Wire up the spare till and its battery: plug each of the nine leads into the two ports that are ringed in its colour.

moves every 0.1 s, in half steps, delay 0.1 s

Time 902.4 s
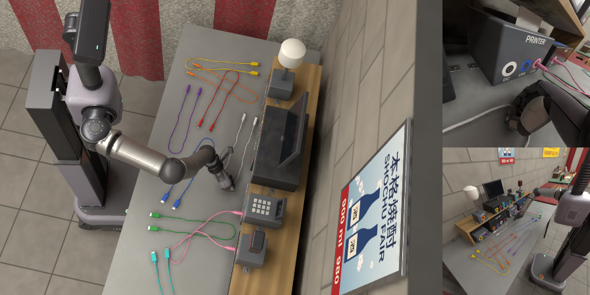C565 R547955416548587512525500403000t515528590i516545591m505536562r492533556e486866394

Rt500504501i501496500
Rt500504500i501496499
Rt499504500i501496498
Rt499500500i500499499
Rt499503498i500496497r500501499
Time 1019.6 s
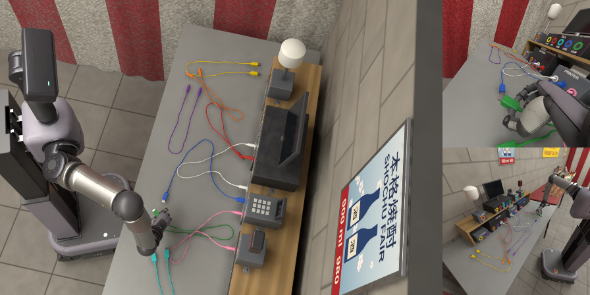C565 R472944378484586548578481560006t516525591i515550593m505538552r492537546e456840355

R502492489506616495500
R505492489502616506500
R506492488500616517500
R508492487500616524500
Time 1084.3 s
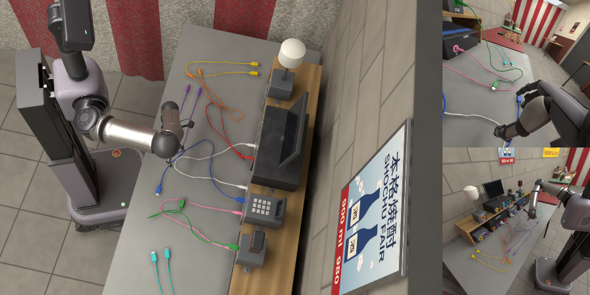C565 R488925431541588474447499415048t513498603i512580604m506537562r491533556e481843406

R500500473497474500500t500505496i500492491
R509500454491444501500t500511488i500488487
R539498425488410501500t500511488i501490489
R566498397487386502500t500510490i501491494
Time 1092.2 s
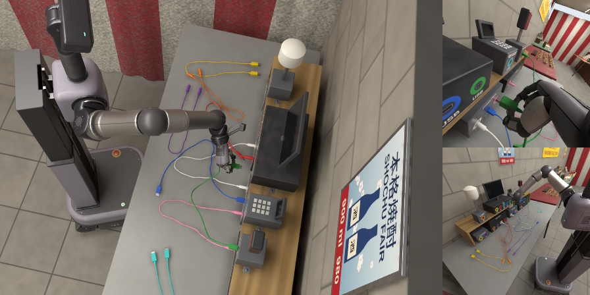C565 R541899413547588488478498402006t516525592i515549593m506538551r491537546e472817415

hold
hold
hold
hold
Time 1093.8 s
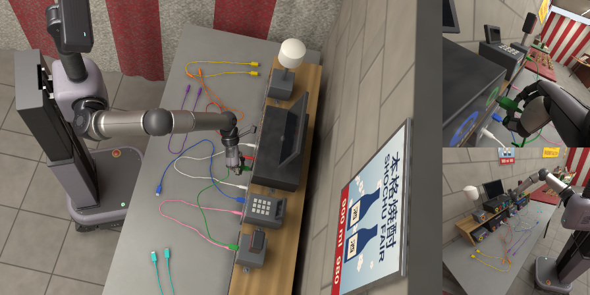C565 R550898410545588485476496403007t516524592i515549593m506538552r491536547e476822417

hold
hold
hold
hold
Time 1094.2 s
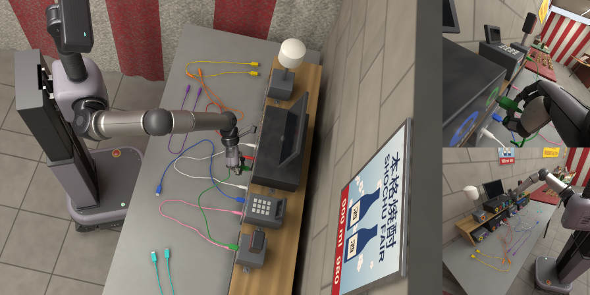C565 R550898410545588485476496403007t516524592i515549593m506538552r491536547e476822417

hold
hold
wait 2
R507498500500498497500
R514498499499496496500
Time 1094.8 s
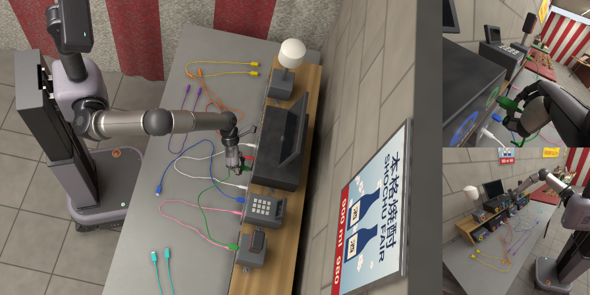C565 R550898410545588485476496403007t516524592i515549593m506538552r491536547e476822417

R520498500
R518498501
hold
Rt501518491i504482488
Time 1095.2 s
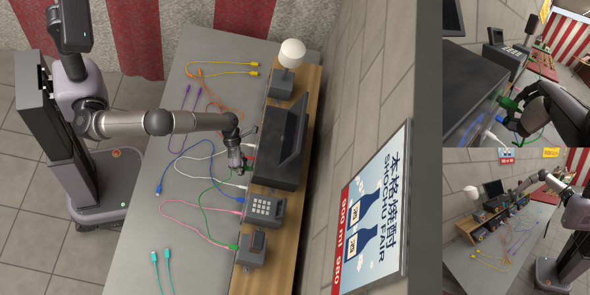C565 R552898410546587486478496403007t515524592i515549593m506538552r491536547e477824418

Rt502521488i505480485
Rt502523486i505478483
R504498502499500498500t503526484i506476480
Rt504528481i507474477
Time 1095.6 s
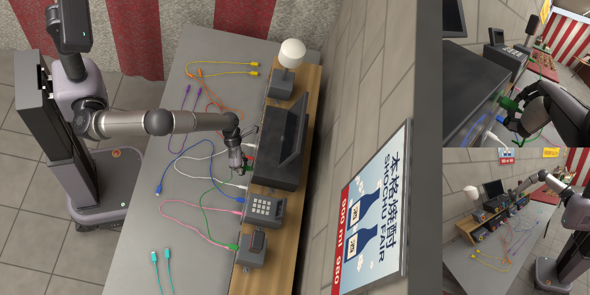C565 R553898410547587486478496403007t515524592i515549593m506538552r491536547e477824418

Rt504530478i507473474
hold
hold
hold
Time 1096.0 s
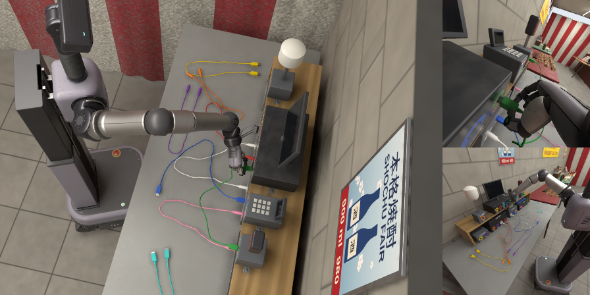C565 R553898410547587485478495403006t515525592i515549593m506538552r491536547e477824418

hold
hold
hold
R505498504
R508498504502500499500t506528479i508471473
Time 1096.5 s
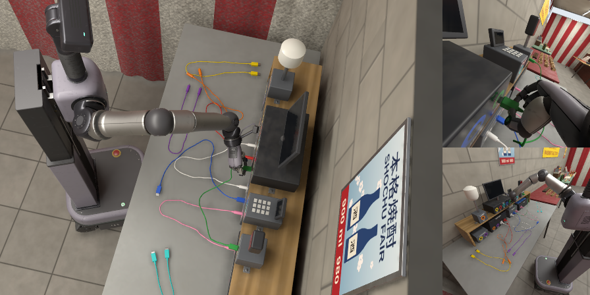C565 R553898410547587485478495403006t514526591i515550594m506538552r491536547e477824418

R508498504509500499500
R510498503516500495500
R508498501516500495500
R508498501510500497500
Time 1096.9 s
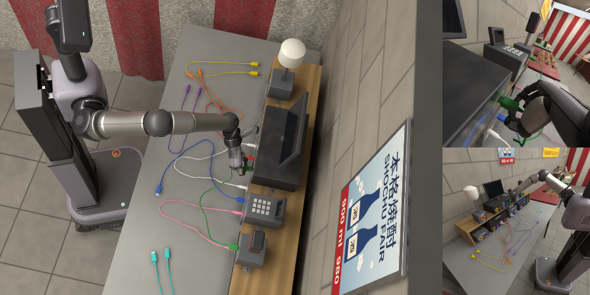C565 R553898410548587489477500403006t514526591i515551594m506538552r491536547e477824417

R510498503496500501500
R510498503484498502500
R510498503476498505500
R510498503475500503500
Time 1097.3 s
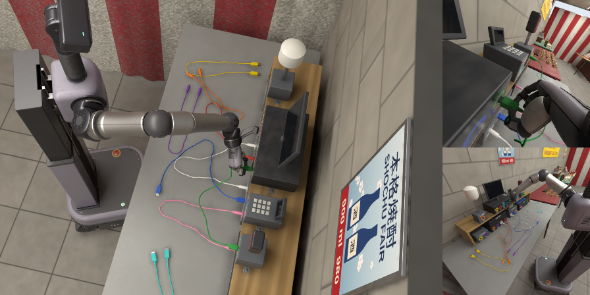C565 R553898410547587487478498403006t514526591i515551594m506538552r491536547e477824416

R510498503481500504500
R510500503490500500500
R508498501503500498500
R508498501512500496500
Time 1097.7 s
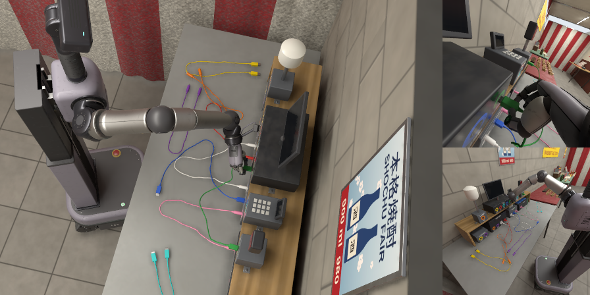C565 R553898410546587480478489403006t514526591i515551594m506538552r491536547e478825421

R508498501515500497500
hold
hold
hold
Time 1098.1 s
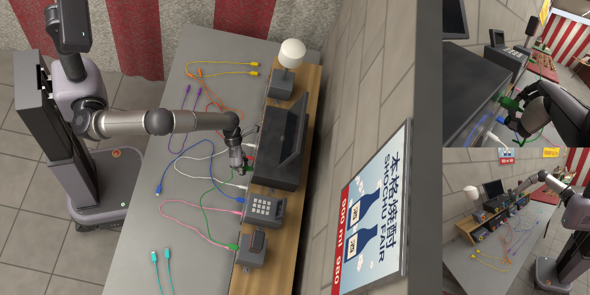C565 R553898410547587485477495403006t514526591i515551594m506538552r491536547e477824418

hold
R512498503
R518498504
R524496505
R526496506
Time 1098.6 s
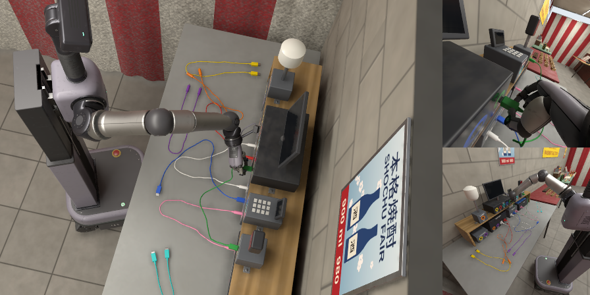C565 R553898410547587485477496403006t514526591i515551594m506538552r491536547e478825418

R522500504
Rt505527481
hold
hold
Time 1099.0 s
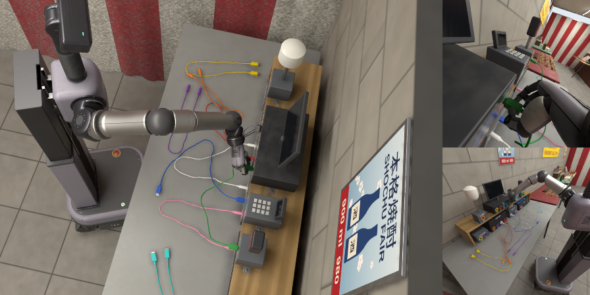C565 R556898411547587485477496403006t515527591i515551594m506538552r491536547e478826419

R510500503
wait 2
R504498502t505526482i508472475
R498498501t503519489i505478484
Rt501507497i502491496
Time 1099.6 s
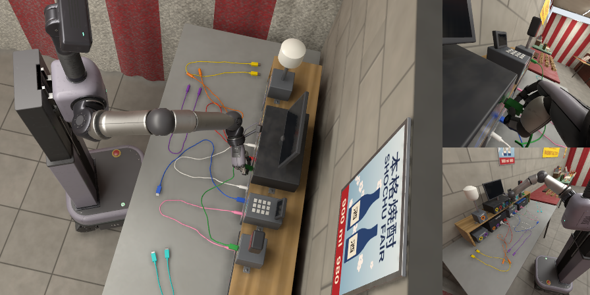C565 R556898411547587485477496403006t516526591i515551593m506538552r491536547e478826419

Rt500499500i500501500
Rt500498500i500503500
Rt500497500i499504500
Rt500496500i499504500
